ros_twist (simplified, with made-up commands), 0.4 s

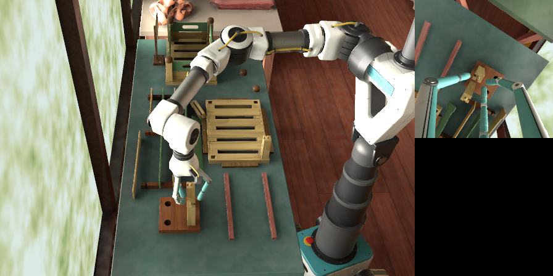R 657 -38 152, -1 -1 -100, 95 -33 -1, 31, tips 0 -45 199, 9 5 199, -9 6 200. Base. Camera 949 829 1328, -27 -65 -71, -93 36 2

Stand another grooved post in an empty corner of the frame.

twist: {linear: {x: 0.000, y: 0.001, z: -0.008}, angular: {x: 0.00, y: 0.00, z: 0.00}}
gripper: {position: 0.032}
thumb: {thumb_x: 0.000, thumb_y: 0.000, thumb_z: 0.000}
index: {index_x: 0.000, index_y: 0.000, index_z: 0.000}
middle: {middle_x: 0.000, middle_y: 0.000, middle_z: 0.000}
cmd_vel: {linear: {x: 0.000, y: 0.000}, angular: {z: 0.000}}
